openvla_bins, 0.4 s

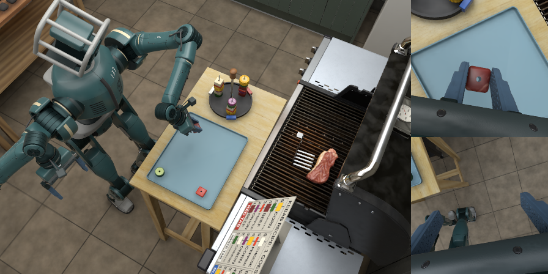R -443 148 1257, 24 61 75, -56 72 -41, 110. L -34 -44 1540, 53 22 82, 37 81 -46, 30. Base. Camera 1453, 0 -49 -87

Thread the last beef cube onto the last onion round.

128 128 128 128 128 128 255 164 89 128 127 102 81 58 128 128 128
